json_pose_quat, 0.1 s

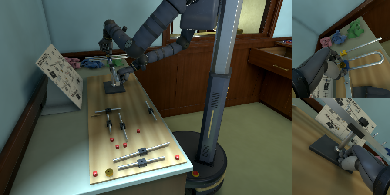R 474 165 790, 26 24 -93, 71 60 35, 0, tips 34 68 98, 20 42 63, 5 40 64, -10 37 58, -22 37 54. L 589 88 954, -1 0 -100, -83 56 1, 17, tips 16 -25 124, 15 -70 125, 7 -44 66, -10 -42 58, -21 -40 53. Base. Camera -166 1140 1298, 37 -80 -46, -91 -42 -1
{"right": {"position": [0.474, 0.165, 0.790], "rotation": [0.068, 0.413, 0.893, 0.167], "gripper": 0.000, "thumb": [0.034, 0.068, 0.098], "index": [0.020, 0.042, 0.063], "middle": [0.005, 0.040, 0.064], "ring": [-0.010, 0.037, 0.058], "little": [-0.022, 0.037, 0.054]}, "left": {"position": [0.589, 0.088, 0.954], "rotation": [0.002, 0.471, -0.882, -0.003], "gripper": 0.017, "thumb": [0.016, -0.025, 0.124], "index": [0.015, -0.070, 0.125], "middle": [0.007, -0.044, 0.066], "ring": [-0.010, -0.042, 0.058], "little": [-0.021, -0.040, 0.053]}, "base": [0.000, 0.000, 0.000]}

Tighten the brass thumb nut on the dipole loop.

{"right": {"position": [0.473, 0.161, 0.775], "rotation": [0.073, 0.414, 0.894, 0.157], "thumb": [0.033, 0.058, 0.106], "index": [0.020, 0.042, 0.064], "little": [-0.022, 0.037, 0.055]}, "left": {"position": [0.591, 0.088, 0.952], "rotation": [0.003, 0.664, -0.748, -0.003], "gripper": 0.019, "thumb": [0.015, -0.023, 0.124], "index": [0.015, -0.071, 0.125], "middle": [0.007, -0.044, 0.072], "ring": [-0.010, -0.041, 0.064], "little": [-0.022, -0.039, 0.057]}}
